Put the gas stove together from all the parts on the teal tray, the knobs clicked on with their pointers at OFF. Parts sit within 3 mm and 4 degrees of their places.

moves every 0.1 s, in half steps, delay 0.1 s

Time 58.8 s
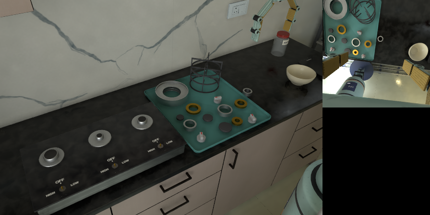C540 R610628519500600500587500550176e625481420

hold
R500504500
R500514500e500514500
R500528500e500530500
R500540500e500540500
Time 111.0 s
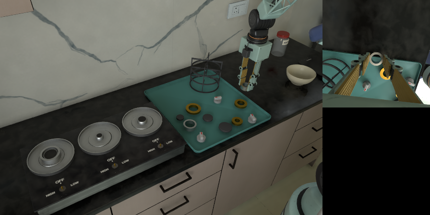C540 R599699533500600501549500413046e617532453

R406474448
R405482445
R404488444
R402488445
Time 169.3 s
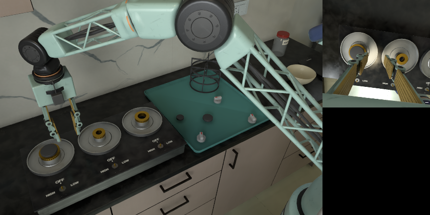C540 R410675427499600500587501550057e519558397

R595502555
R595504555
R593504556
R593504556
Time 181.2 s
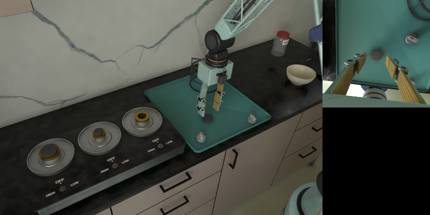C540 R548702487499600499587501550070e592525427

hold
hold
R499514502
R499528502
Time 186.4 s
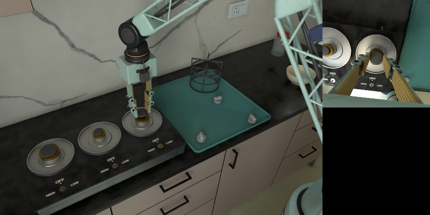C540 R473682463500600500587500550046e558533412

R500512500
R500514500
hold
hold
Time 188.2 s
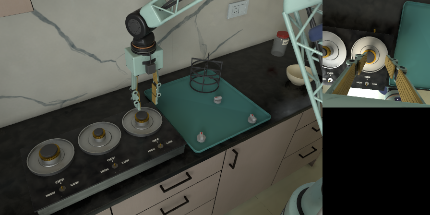C540 R480674470499600502588500547070e564530412

R568486577521526507540
R573488581519524505540
R573490584519524502540
R575492582519522502540
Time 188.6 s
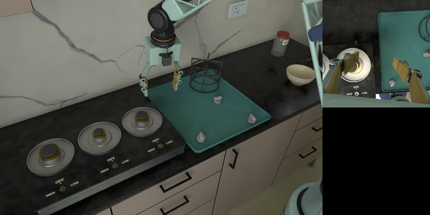C540 R495671487495599515596500530127e576525412

R573492584519522502540
R576490584519522502527
R575492582521522499500
R576492584521522497500
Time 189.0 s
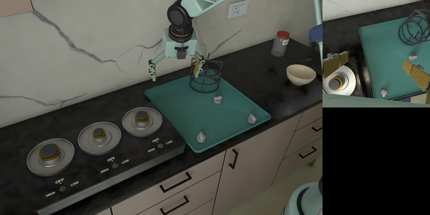C540 R511669505495596527599501514175e585522414

R573490584521522497500
R576492584521524497500
R575492582521524497500
R575492582522524495500
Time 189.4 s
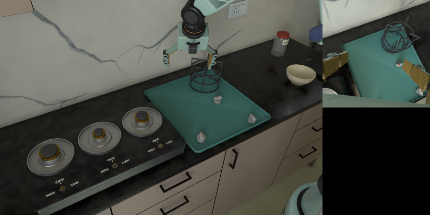C540 R527667523501592539600500497175e590521417

R573492581522524495500
R568496577524526496500
R561506571521522497500
R553516562517516496500
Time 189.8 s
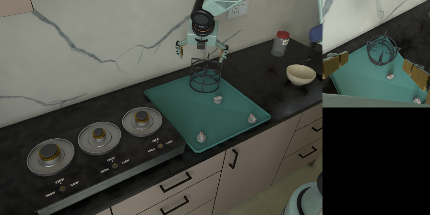C540 R543666540510586550598501479175e592523422

R538526545
R521530525
R508522509504502498500
hold
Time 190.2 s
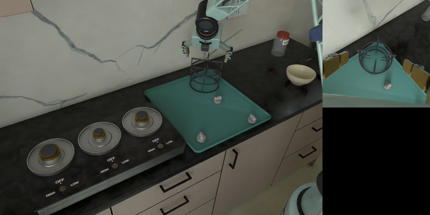C540 R550671548514583553597500474175e591525428

hold
R500500500501500498500
hold
hold
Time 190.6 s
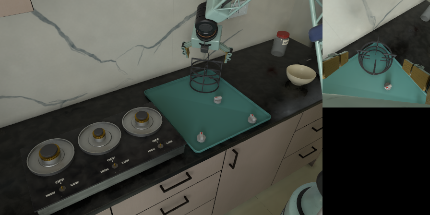C540 R550672548515583554596500474175e590526429

R502514510
R505530519
R507542526
R508540525
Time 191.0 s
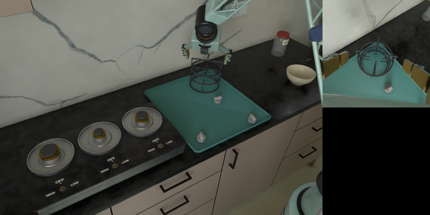C540 R550676551515583554596500474175e589527432

R508538525
R507534524
R504526517
R502516510
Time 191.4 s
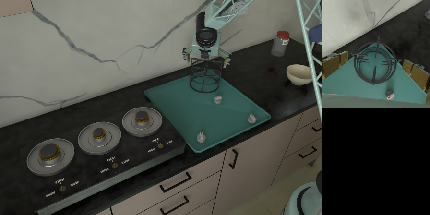C540 R552684556515583554596500473175e586532439

hold
hold
R500498500
R500500500500500500475
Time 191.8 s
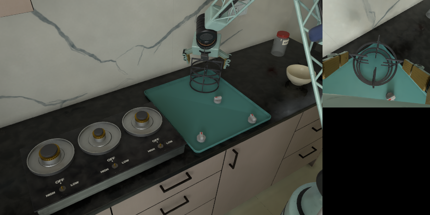C540 R552685557515583554596500474175e586533441

hold
R500500500
hold
hold
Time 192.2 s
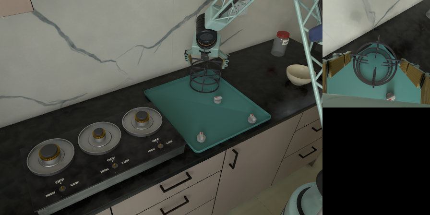C540 R552685557515583554596500474160e586533441

hold
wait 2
R497484497
R492466491
R473454467
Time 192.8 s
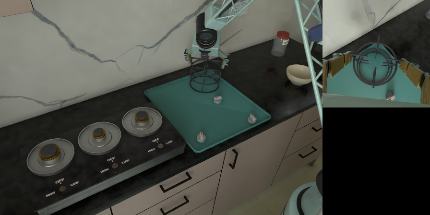C540 R551682556515583554596500474159e587531439

R452458442
R439468423
R431482417
R429492416
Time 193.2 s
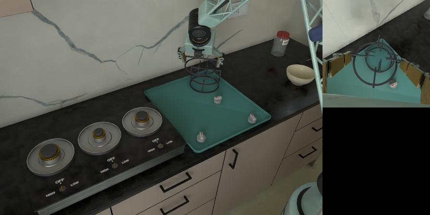C540 R541675544515582555596500474159e585528430

R431494414
R431496414
R428498415
R428496415
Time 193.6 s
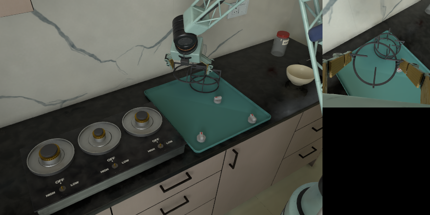C540 R526674525515582556596500473159e579526420

R429496416
R431496414
R429496416
R428496415
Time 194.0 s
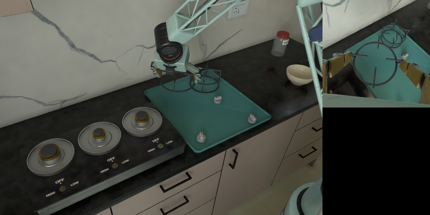C540 R511673507515582555596500473159e572526411

R428496415
R428496415
R429496416
R429498416
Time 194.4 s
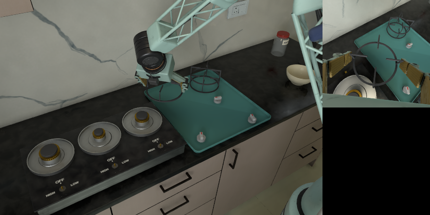C540 R495672488515582555596500473159e565527403

R429498416
R429504416
R433512418
R444538436
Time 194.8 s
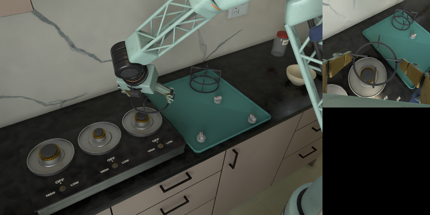C540 R480672470516582555596500473159e557529395

R462562455499498502500
R479564478
R494548492
R500526500
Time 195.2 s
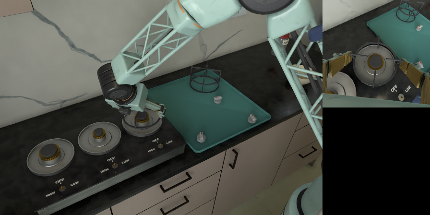C540 R473683461515582556597500474159e546535391

hold
R500498500
hold
R500500500
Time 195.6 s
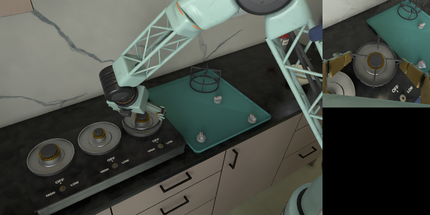C540 R473685462514583555597500474159e545536392

R501504498494500501500
R500510500487500503500
R502514501
R500514503
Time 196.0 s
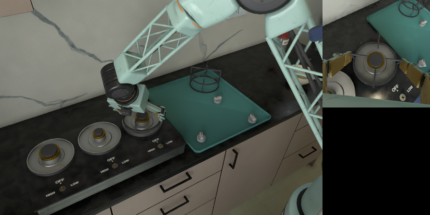C540 R473687462514585550597500474159e545536394

R500510503
R502508504
R502508501504500498500
R500510500508500499500
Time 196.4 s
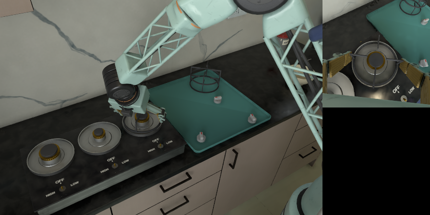C540 R473689462514585550597500474159e545537395

R498510496508500499500
R500510497507500498500
R500506497
hold
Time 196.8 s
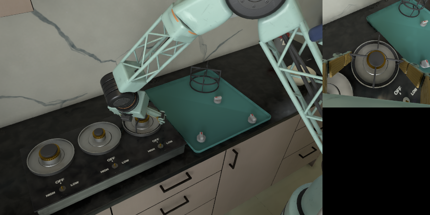C540 R473691462515582555597500474160e542538393

hold
hold
R500500500500500500500
hold
hold
hold
R500500500500500500516
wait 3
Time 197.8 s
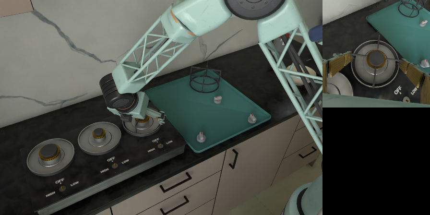C540 R473691462515582555596500474159e541539393

hold
hold
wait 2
R500482500
R502462501
